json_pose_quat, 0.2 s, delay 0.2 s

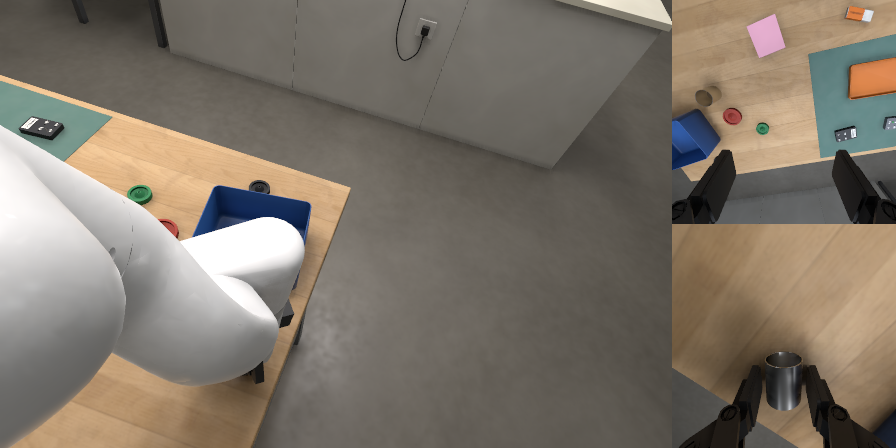R 376 -385 28, -12 10 -99, 62 79 0, 44. L 390 47 299, 0 0 -100, 0 100 0, 89. Camera 214 -541 646, 58 19 -79, 48 -87 14
{"right": {"position": [0.376, -0.385, 0.028], "rotation": [0.074, -0.325, -0.942, -0.026], "gripper": 0.044}, "left": {"position": [0.390, 0.047, 0.299], "rotation": [0.000, 0.000, 1.000, 0.000], "gripper": 0.089}}

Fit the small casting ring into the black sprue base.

{"right": {"position": [0.379, -0.387, 0.031], "rotation": [0.210, -0.317, -0.922, -0.076]}}
